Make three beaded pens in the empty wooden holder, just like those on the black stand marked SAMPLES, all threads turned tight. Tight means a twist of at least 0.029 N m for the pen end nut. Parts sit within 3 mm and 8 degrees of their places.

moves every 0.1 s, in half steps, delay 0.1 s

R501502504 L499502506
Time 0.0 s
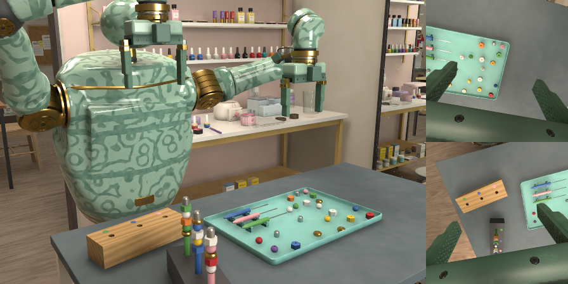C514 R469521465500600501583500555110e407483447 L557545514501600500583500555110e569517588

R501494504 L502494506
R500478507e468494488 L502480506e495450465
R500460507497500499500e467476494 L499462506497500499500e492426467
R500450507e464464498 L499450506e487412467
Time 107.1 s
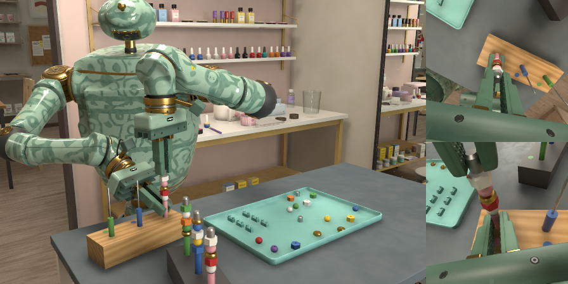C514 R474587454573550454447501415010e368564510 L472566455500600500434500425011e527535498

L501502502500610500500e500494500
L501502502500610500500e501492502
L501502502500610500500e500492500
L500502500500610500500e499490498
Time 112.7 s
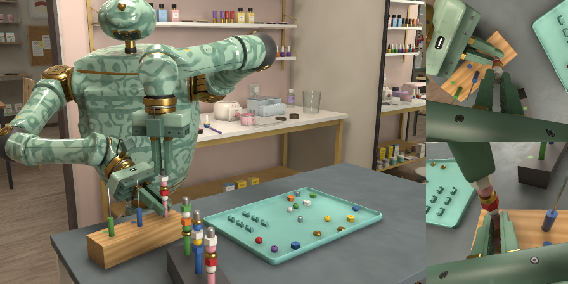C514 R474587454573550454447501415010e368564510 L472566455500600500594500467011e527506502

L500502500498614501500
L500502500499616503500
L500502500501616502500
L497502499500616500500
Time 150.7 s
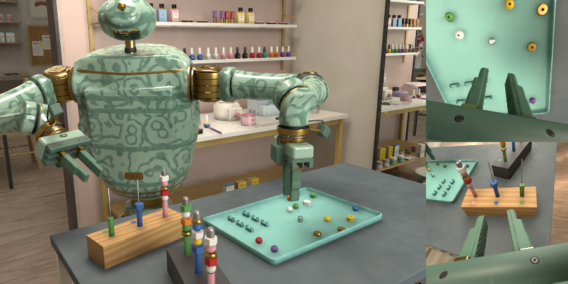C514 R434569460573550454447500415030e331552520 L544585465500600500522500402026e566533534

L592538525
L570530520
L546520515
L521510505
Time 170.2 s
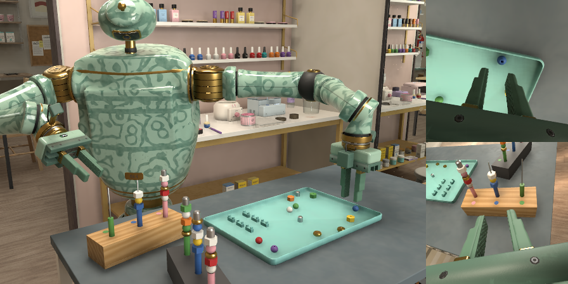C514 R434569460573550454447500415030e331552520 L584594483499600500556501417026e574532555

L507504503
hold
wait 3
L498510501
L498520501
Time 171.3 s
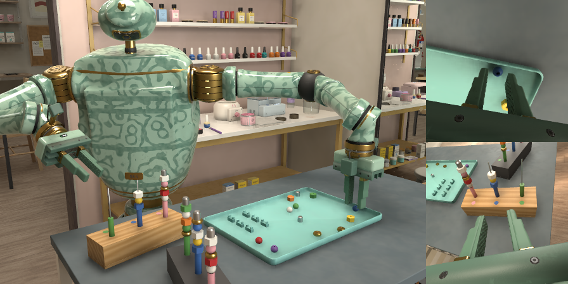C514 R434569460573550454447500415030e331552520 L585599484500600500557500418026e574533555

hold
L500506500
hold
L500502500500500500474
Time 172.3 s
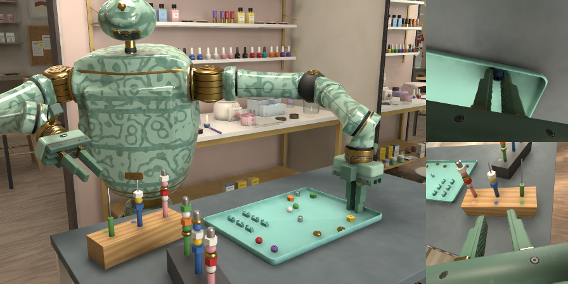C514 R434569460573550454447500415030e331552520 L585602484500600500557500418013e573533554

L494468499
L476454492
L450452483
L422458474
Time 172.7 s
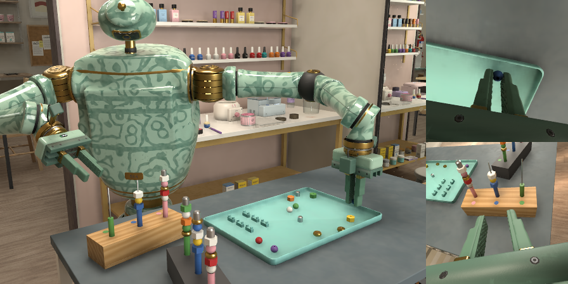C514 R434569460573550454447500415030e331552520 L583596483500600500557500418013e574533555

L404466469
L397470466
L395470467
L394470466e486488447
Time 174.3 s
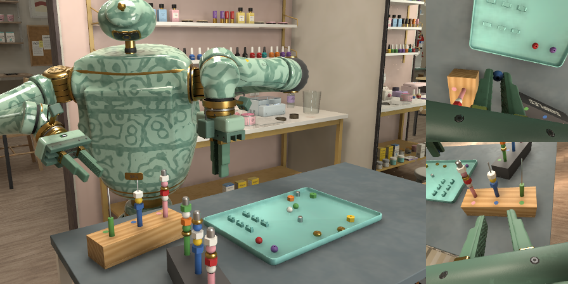C514 R434569460573550454447500415030e331552520 L499567456500600501557500418013e547521511

L394470466
L394470466
L398470468
L407474469
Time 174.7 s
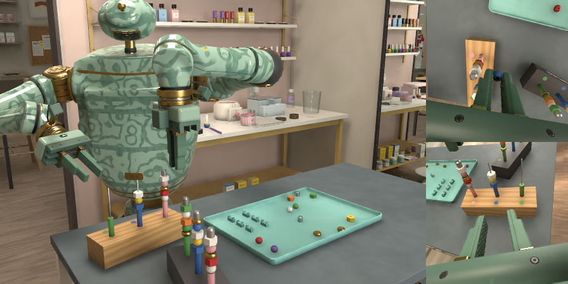C514 R434569460573550454447500415030e331552520 L477560449500600501557500418013e528515500

L416482473
L443500481
L473516492
L493518497
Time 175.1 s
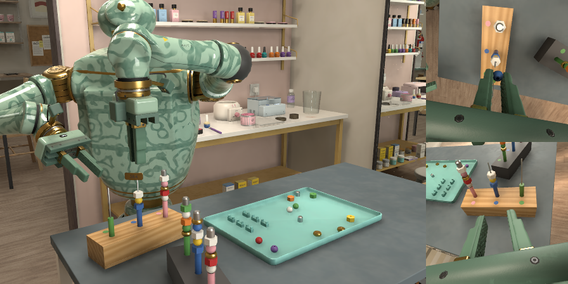C514 R434569460573550454447500415030e331552520 L460557443500600501557500418013e511513495

hold
hold
hold
L502512503
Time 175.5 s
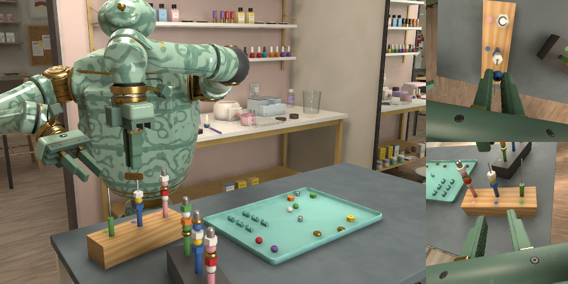C514 R434569460573550454447500415030e331552520 L459559443500600500557500418013e510514494

L503524505
L503530505
L501530504
L499524503
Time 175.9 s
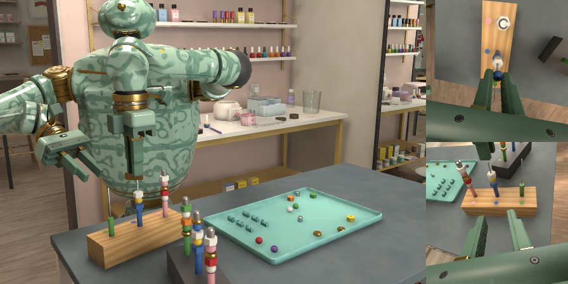C514 R434569460573550454447500415030e331552520 L459563443500600500557500418013e511516494

L499516503
L501510502
hold
hold
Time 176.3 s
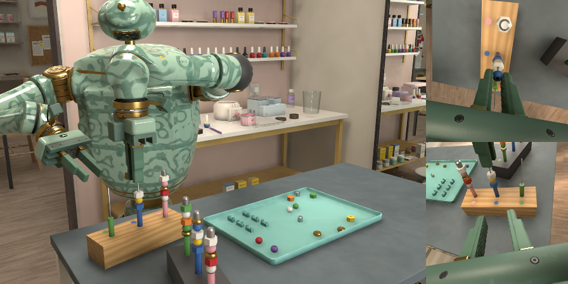C514 R434569460573550454447500415030e331552520 L459566444500600500557500418013e512518494

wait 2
L500510500
L500520500
L500526500
L500524500500500500511
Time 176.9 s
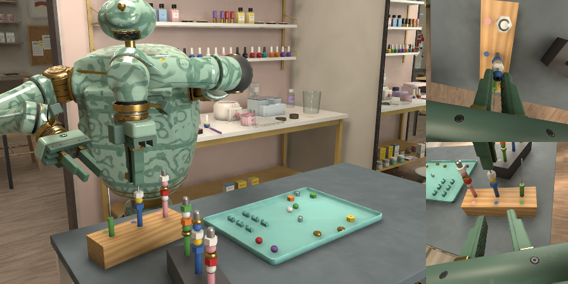C514 R434569460573550454447500415030e331552520 L459568443500600500557500418013e512519494

L500518500
L499508503
hold
hold
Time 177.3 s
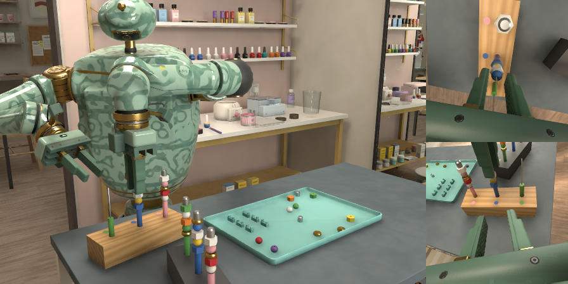C514 R434569460573550454447500415030e331552520 L459571443500600500557500418024e512521494

hold
L500484500
L503464501500502500500
L519448504500508500500
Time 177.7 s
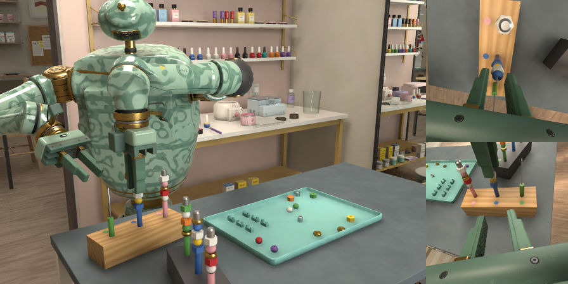C514 R434569460573550454447500415030e331552520 L459570443500600500557500418024e512521494

L541446506500516500500
L570462510500526500500e555476521
L591486513500534500500e573490525
L603506517500538500500
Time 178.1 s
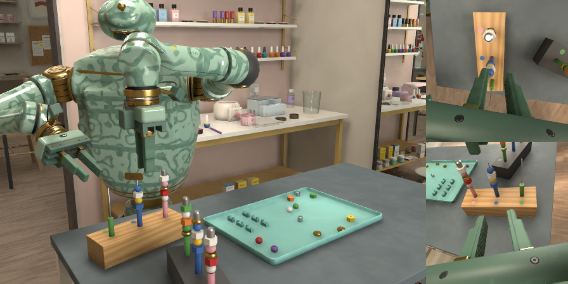C514 R434569460573550454447500415030e331552520 L467560444500600500547500412024e518516496

L605518516500540500505
L605528516502542499500
L599536515502540499500
L598540516502540499500
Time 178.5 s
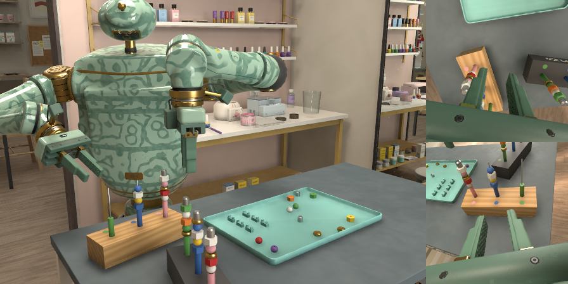C514 R434569460573550454447500415030e331552520 L488562447500600500520500402029e535520502

L599542515500540500500
L602542515500540500500
L599542515500540500500
L598540516500540500500
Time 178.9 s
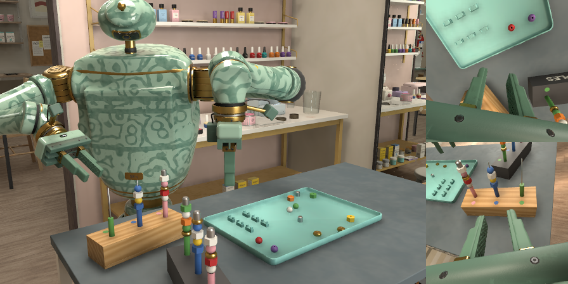C514 R434569460573550454447500415030e331552520 L509570450500600500492500400029e548528511

L598540516500540500500
L601542516500540500500
L601542516500540500500
L598542516499540498500
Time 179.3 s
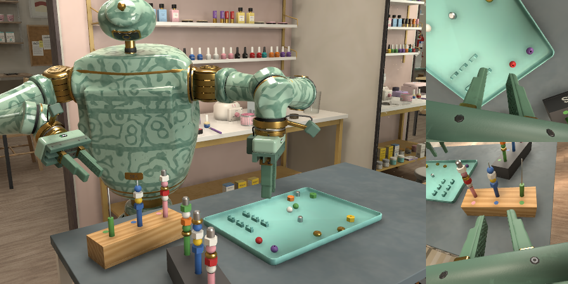C514 R434569460573550454447500415030e331552520 L530579452499600500463500407029e557534520

L599542515499542498500
L598540513500540500500
L597540514500540500500
L589538514500538500500
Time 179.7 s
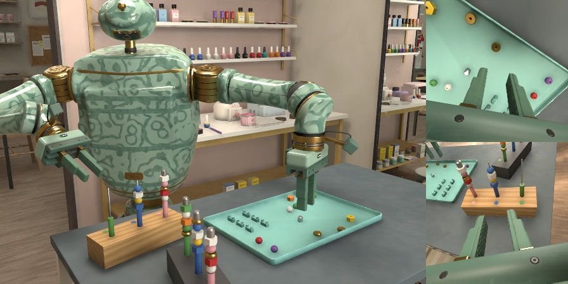C514 R434569460573550454447500415030e331552520 L550587455499600500438500422029e562538527

L579532514499532498500
L560524510499524498500
L535516505499516498500
L517508503
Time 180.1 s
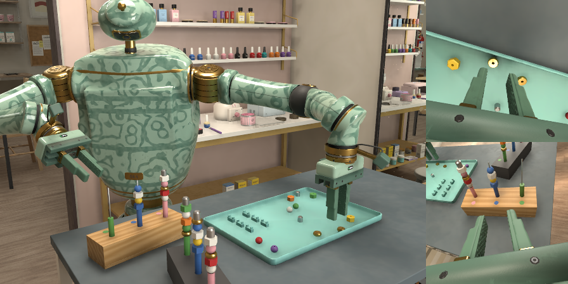C514 R434569460573550454447500415030e331552520 L567594457500600500422500438029e564541530

hold
hold
hold
L497510499
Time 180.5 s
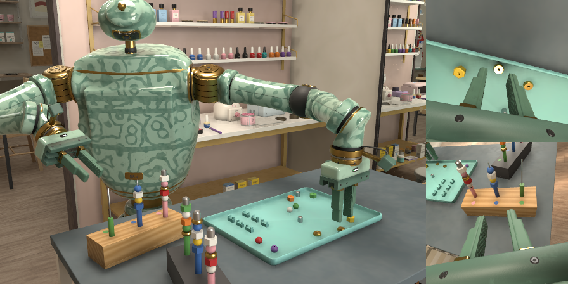C514 R434569460573550454447500415030e331552520 L569595458500600500420500440029e564541530

L497518499
L497526499
L498528501
L498526501
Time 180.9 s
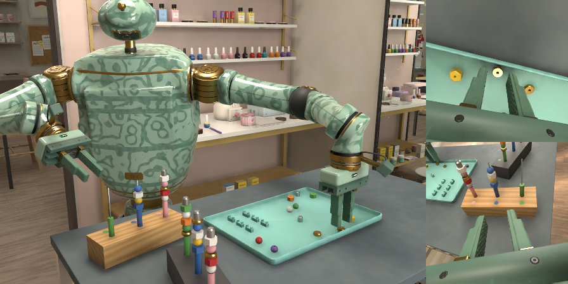C514 R434569460573550454447500415030e331552520 L569598457500600500420500440029e563542530

L498520501
L498512501
hold
hold
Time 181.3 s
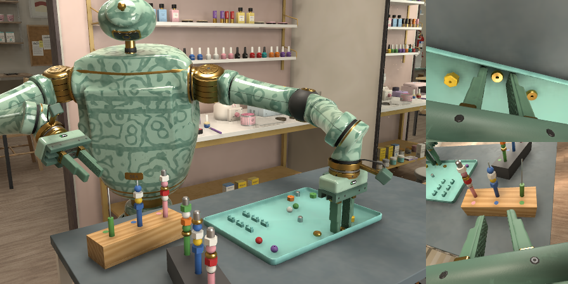C514 R434569460573550454447500415030e331552520 L568602457500600500420500440029e563543530

L500502500500500500471
hold
hold
L501500502
hold
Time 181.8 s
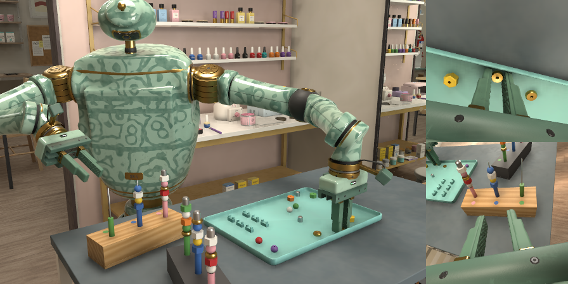C514 R434569460573550454447500415030e331552520 L568602457500600500420500440017e563543530

hold
hold
L500488500
L496470501
L479456497500496500500
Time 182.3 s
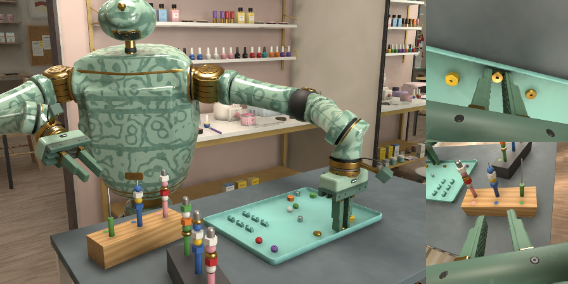C514 R434569460573550454447500415030e331552520 L569600457500600500420500440017e563543530

L458450495500492500500
L430454490500486500500
L411462490500482500500e493480483
L400468488501480502500e486480473
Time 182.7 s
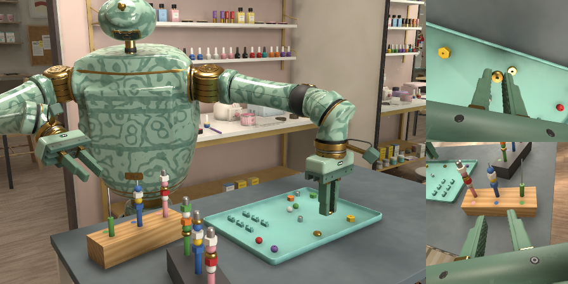C514 R434569460573550454447500415030e331552520 L558590456501600500424500435017e563540529

L399466487501478502500
L396466486501478502500
L398468489500480500500
L398468489500480500500
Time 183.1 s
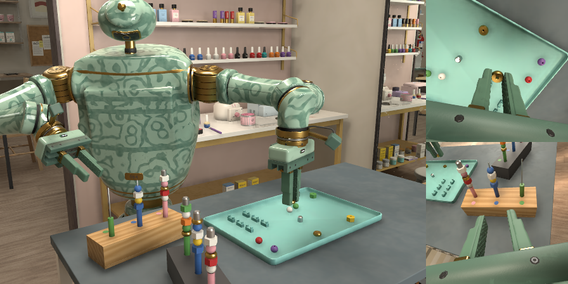C514 R434569460573550454447500415030e331552520 L537582453500600500435500424017e560537524

L397466488500478500500
L398464485500478500500
L396466486501478502500
L399466487501480502500
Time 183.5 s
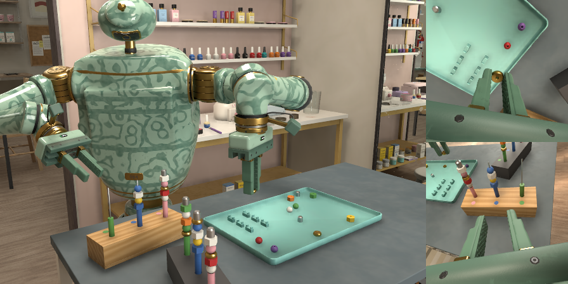C514 R434569460573550454447500415030e331552520 L515575451501600500448500415017e552533515

L399466487498480501500
L399466487498478501500
L397466488500478500500
L397464488500480500500
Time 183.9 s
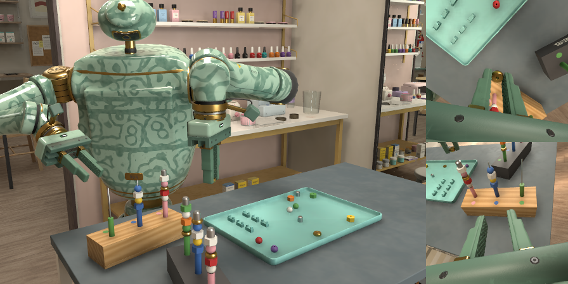C514 R434569460573550454447500415030e331552520 L494567448500600500462500408017e541528505

L397466488500480500500
L398466489498480501500
L400466488498480501500
L410472489498482501500
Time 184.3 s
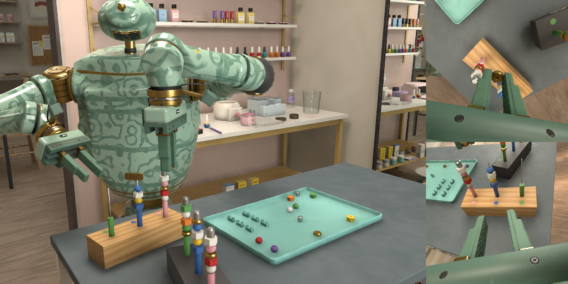C514 R434569460573550454447500415030e331552520 L473560445500600500476500403017e525521498

L427482492500484500500
L453500495500490500500
L477516499498496501500
hold
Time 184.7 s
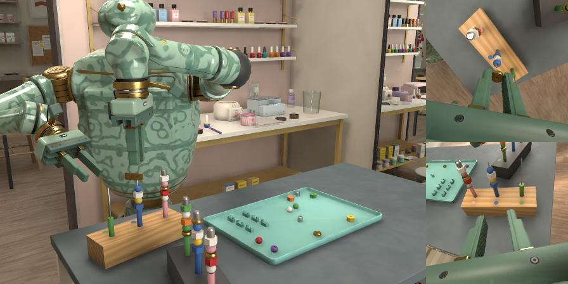C514 R434569460573550454447500415030e331552520 L460557444501600501485501401017e511516494

L500508500
hold
hold
L499514503
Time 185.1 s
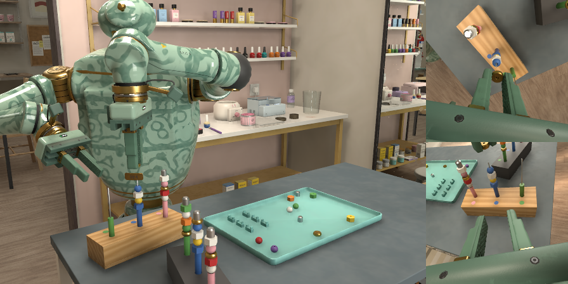C514 R434569460573550454447500415030e331552520 L459559444500600500485500401017e511518494

L501526504
L501534504
L499532503
L499526503
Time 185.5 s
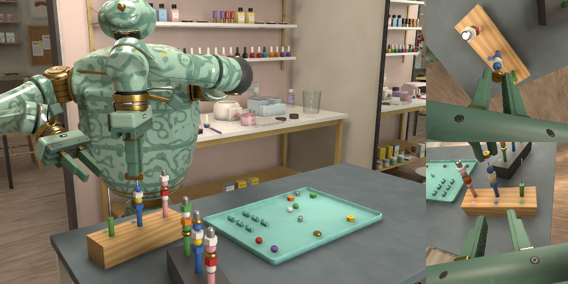C514 R434569460573550454447500415030e331552520 L459564444500600500485500401017e512520494

L499516503500498500500
L501510502
hold
hold
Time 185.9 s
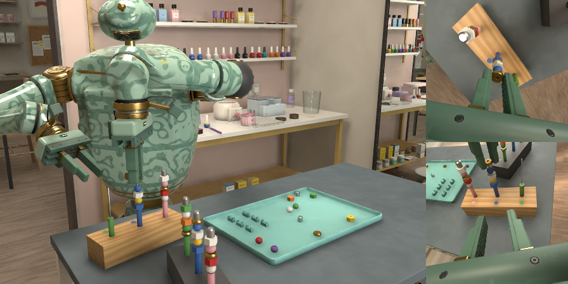C514 R434569460573550454447500415030e331552520 L459567444500600500486500401017e512522493

hold
L500508500
L500514500500500500511
L500512500
hold
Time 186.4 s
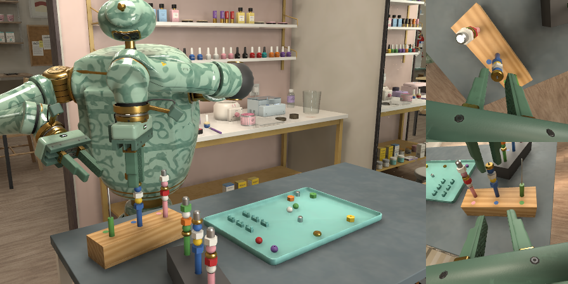C514 R434569460573550454447500415030e331552520 L459568444500600500486500401028e512523493

hold
hold
L501502502
hold
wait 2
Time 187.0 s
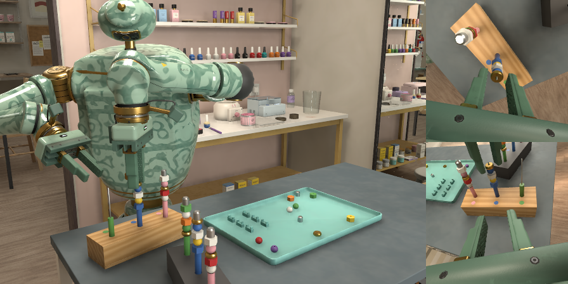C514 R434569460573550454447500415030e331552520 L459568444500600500486500401028e513523493

R511508495 L501486502
R524518486 L508466504500498500500
R544530475 L528448510500490500500
R558538468 L555442516500480500500
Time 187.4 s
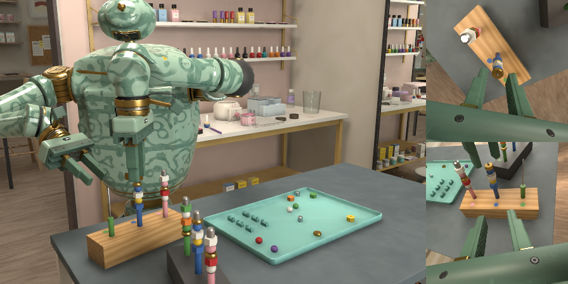C514 R437571458573550454447500415030e333553519 L460564444500600500487500401028e513521494

R567544464 L582454524500470500500
R565544463 L598476530500464500496
R550534471 L605506533502462499500
R534524482e536500485 L600528533502460499500
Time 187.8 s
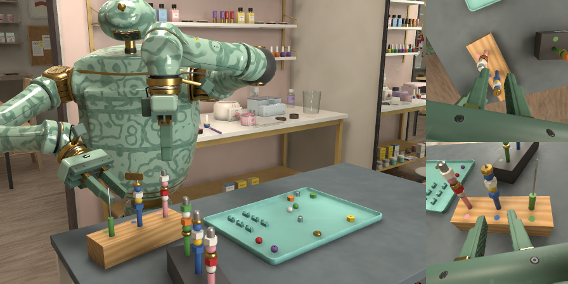C514 R450579450573550454447500415030e347558513 L478556449500600499509499400024e526515499

R516514492 L599548535502460499500
L599556532502460499500
R500502500 L599558532502462499500
L599558532500462500500
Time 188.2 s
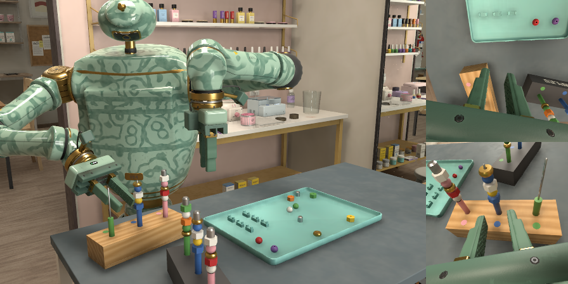C514 R454582448573550454447500415030e351558511 L498565455500600500537500407024e544519509

L596556531500462500500
L596556531502460499500
L596558531502460499500
L596558531500462500500
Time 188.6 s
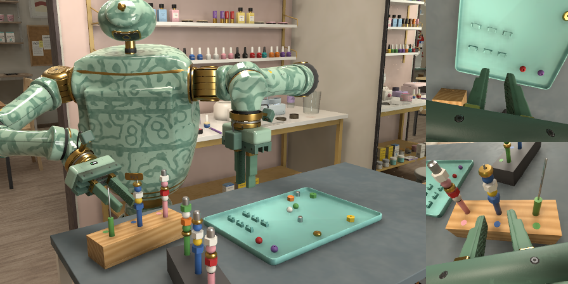C514 R454582448573550454447500415030e351558511 L518577461500600500561500421024e557525521

L596556531500462500500
L596556531500462500500
L590552529500464500500
L577546525501470497500
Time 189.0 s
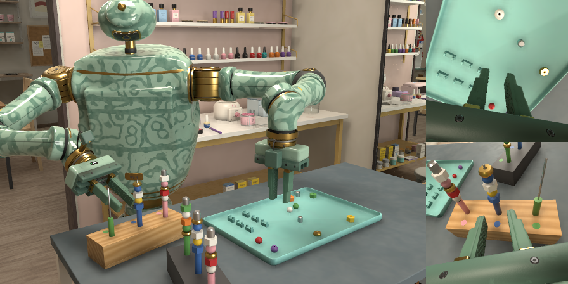C514 R454582448573550454447500415030e351558511 L538588467499600500580501440024e566530533

L556532518501478497500
L534520511500486500500
L516510506
hold
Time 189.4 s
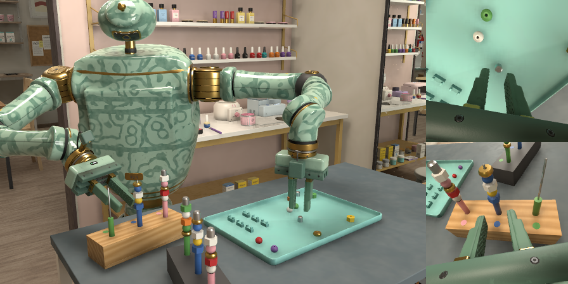C514 R454582448573550454447500415030e351558511 L549594470499600500588501452024e569532540

L498502501499500498500
hold
hold
L500508500
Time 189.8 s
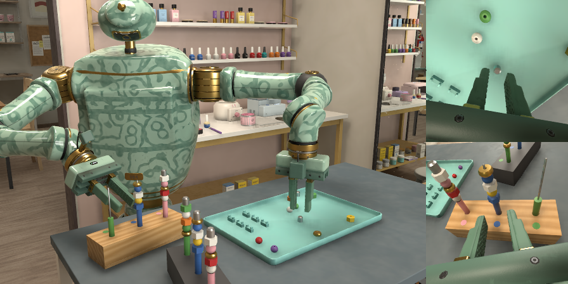C514 R454582448573550454447500415030e351558511 L549594470500600500588500452024e569532540

L500518500
L500526500
L500528500
L498526501
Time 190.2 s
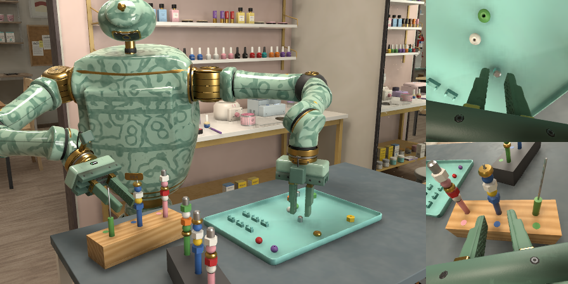C514 R454582448573550454447500415030e351558511 L549598470500600500588500452024e569533540

L498520501
L499512503
hold
L500502500
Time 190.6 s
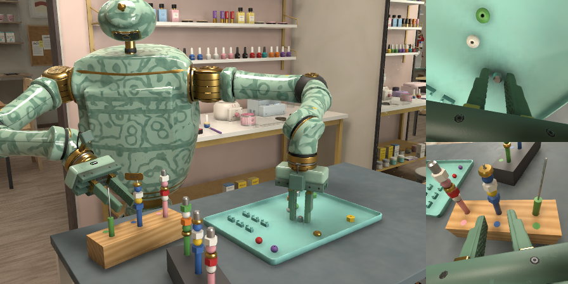C514 R454582448573550454447500415030e351558511 L549601470500600500588500452024e569534539

L500502500500500500477
hold
hold
hold
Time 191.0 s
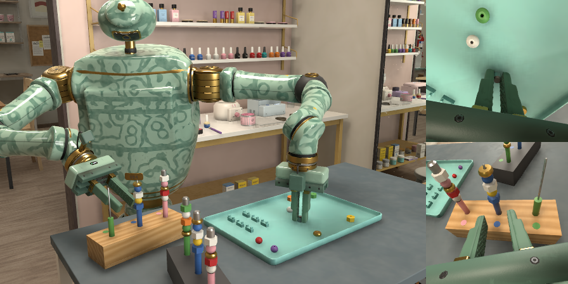C514 R454582448573550454447500415030e351558511 L549601470500600500588500452011e569534539

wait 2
R509506496 L500486500
R519512489 L497470499500498500500
R529520483 L485456496500492500500e498480494
R533524480 L467452491500484500500
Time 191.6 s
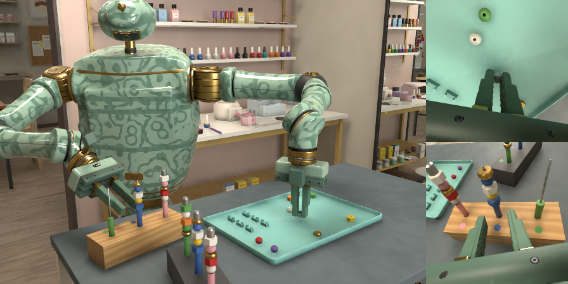C514 R456583447573550454447500415030e354559511 L548597470500600500588500453011e569533540

R529522483 L444454482500476500500
R523516487 L425462479500468500500
R513510494 L417464474500464500500
L415466475500462500500
